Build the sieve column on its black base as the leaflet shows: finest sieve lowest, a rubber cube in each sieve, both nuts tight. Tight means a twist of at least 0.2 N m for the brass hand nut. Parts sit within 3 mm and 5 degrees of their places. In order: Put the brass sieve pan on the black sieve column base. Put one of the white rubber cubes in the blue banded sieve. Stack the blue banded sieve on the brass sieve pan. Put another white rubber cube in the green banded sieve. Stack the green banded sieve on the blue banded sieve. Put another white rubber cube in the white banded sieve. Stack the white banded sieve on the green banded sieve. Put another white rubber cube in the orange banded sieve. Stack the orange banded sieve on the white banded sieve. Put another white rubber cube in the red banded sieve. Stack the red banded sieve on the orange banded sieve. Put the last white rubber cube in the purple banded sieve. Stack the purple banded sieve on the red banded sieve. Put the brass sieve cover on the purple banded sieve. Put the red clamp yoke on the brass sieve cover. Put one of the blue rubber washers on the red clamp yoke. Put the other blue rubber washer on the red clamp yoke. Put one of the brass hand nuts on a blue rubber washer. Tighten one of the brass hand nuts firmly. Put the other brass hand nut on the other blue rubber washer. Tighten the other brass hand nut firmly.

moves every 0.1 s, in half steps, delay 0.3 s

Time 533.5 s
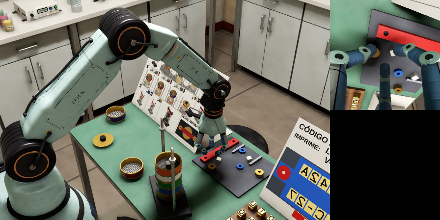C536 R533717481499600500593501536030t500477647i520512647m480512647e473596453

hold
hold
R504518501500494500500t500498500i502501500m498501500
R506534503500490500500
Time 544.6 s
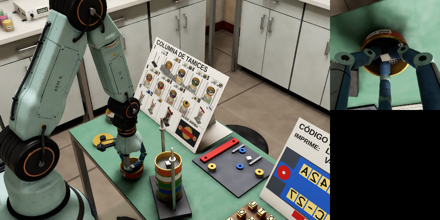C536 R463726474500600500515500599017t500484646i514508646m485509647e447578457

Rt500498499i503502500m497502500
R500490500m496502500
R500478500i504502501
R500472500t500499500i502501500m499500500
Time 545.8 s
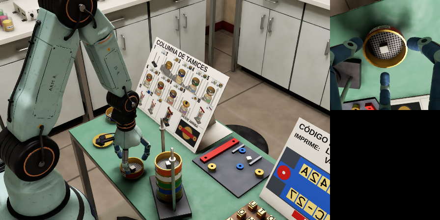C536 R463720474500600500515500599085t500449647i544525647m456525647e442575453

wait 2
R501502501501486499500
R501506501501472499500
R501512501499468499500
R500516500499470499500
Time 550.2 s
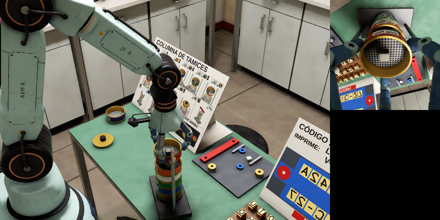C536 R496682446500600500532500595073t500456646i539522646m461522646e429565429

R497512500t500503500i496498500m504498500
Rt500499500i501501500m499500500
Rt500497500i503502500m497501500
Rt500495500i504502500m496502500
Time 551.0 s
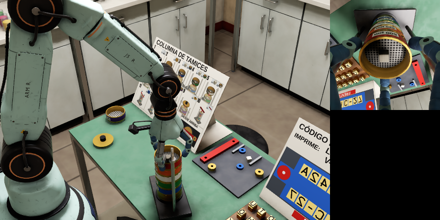C536 R495689446500600500534500594081t500452647i542524646m457524646e433566430

hold
R500484500
R500468500
R499464499
R499472499
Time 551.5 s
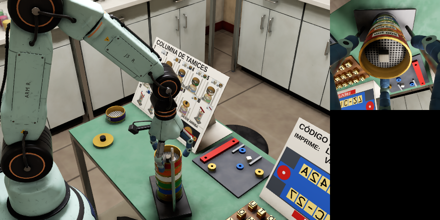C536 R495688446500600500534500594088t500448647i545526646m455526646e433566430

R500484500
hold
hold
Rt500506500i495497500m505497500
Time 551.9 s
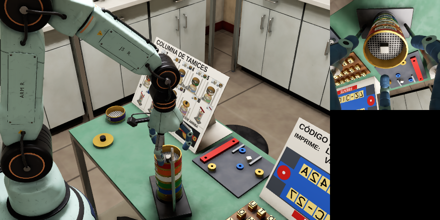C536 R495681446500600500534500594088t500448647i545526646m455526646e428564429

Rt500512500i489494500m511494500
Rt500512500m511494500
Rt500512500i490494500m511494500
Rt500512500i490494500m510494500
Rt500512500i490494500m510494500
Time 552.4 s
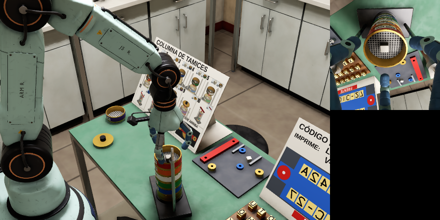C536 R495681446500600500534500594077t500454647i540523647m459523646e428564428

Rt500512500i490494500m510494500
Ri490494500m510494500
Rt500504499i495497499m505497499
Rt500503500i496498500m504498500
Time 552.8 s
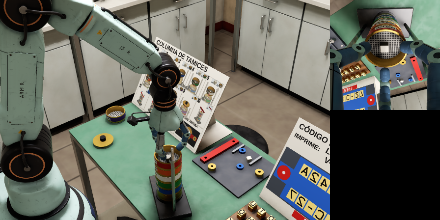C536 R495681446500600500534500594044t500471647i527515647m474515647e428564428

Rt500504499i495498498m505498498
Rt500508497i490494496m510494496
R500500500500502500500t500501499i498499499m502499499
R500498500500508500500t500504499i495497498m505497498
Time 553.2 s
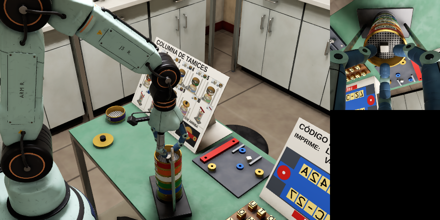C536 R495681446500600500534500594029t500477646i520511646m481511646e428564428

R500494500500516500500t500497502i504502503m495503503
R500492500500524500500
R500492500500526500500
R500494500500522500500
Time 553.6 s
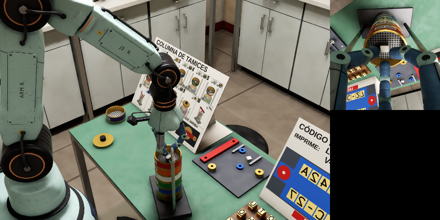C536 R495681446500600500538500593015t500483645i513508644m487507644e428564428

R500496500500516500500i501501500
hold
hold
hold
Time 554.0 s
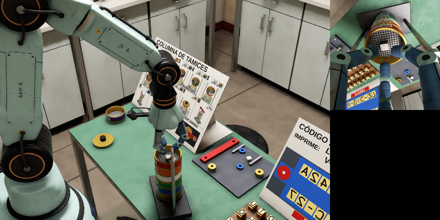C536 R495679446500600500552500586024t500480646i517510647m482510647e427564428

R523500499t500497500i503501500m498501500
R545500500500498500500
R557500503i502501500
R557500506500498500500
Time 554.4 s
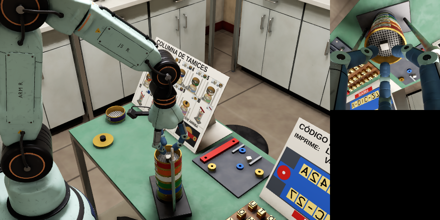C536 R496679446500600500554500584025t500480646i518510647m482510647e428564428

R555502504500498500500
R554504506501498499500
R556504507501498499500
R557506508500496500500
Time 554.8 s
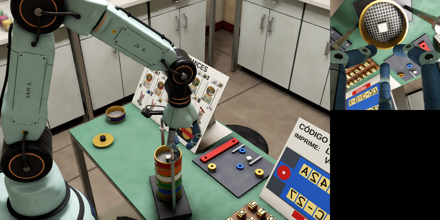C536 R506679447500600500553501585030t500477646i520511647m481511647e436567430

R557508511
R560514514500496497500
R569526525500494497500
R574538537500494500500
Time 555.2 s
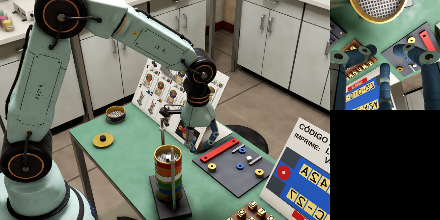C536 R518680448499600500552500586030t500477646i520511647m480511647e446571432

R565554550500494500500
R553566558501492499500
R550566558500490497500
R554564557500492497500
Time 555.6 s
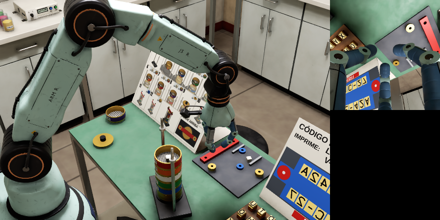C536 R535687455499600500548501588030t500477646i520511647m480511647e463582438

R560562556501492499500
R564560555501492499500
R567560555501492499500
R564558552501492499500
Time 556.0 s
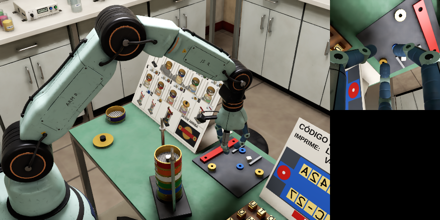C536 R544700466499600499543501590030t500477646i520511647m480511647e473592444

R552552544501494499500
R539538535501496496500
R519520520
R507506507501498499500
